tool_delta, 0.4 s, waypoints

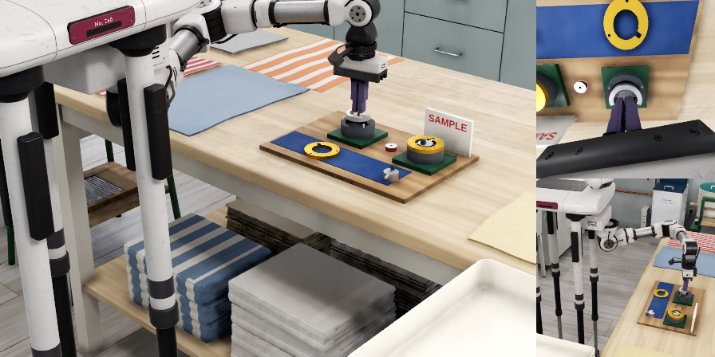R 195 746 1880, 0 100 0, -85 0 53, 4. Base. Camera 834, -1 44 90, 100 1 0

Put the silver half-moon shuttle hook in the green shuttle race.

R500500507500500500496 B500500500
